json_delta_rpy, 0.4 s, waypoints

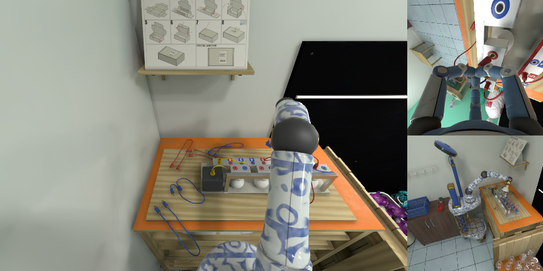R 477 -240 1065, -46 -26 -85, 80 -55 -26, 0, tips 0 -6 134, 5 4 134, -7 5 135. Base. Head 0 40. Camera 25 151 1607, 76 0 -64, 0 -100 0

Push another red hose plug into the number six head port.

{"arm": {"position": {"x": 16.1, "y": 9.2, "z": 0.8}, "rotation": {"roll": 4.4, "pitch": -7.9, "yaw": 0.0}, "thumb": {"thumb_x": 0.0, "thumb_y": 10.1, "thumb_z": -7.4}, "index": {"index_x": -10.2, "index_y": -6.5, "index_z": -9.2}, "middle": {"middle_x": 12.0, "middle_y": -7.8, "middle_z": -10.5}}, "base": {"forward": 0.0, "left": 0.2, "turn_left": 0.0}}
